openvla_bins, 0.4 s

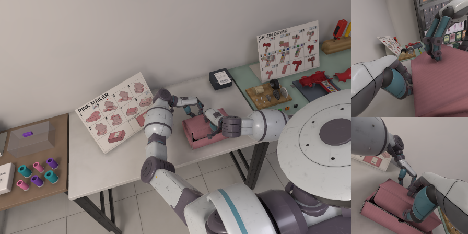R 184 43 1303, 1 42 91, -34 -85 40, 49, tips 21 24 154, 30 92 155, 6 95 155. L 132 -9 1442, 47 68 56, -81 58 -2, 7, tips 22 -44 154, 30 -72 155, 6 -72 154. Base. Camera 2029, -11 -63 -77

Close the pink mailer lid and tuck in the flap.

136 156 125 122 129 127 83 128 127 128 128 128 128 128 126 128 128 128 128 128 128 128 15 128 128 128 128 128 128 128 128 128 128 128 128
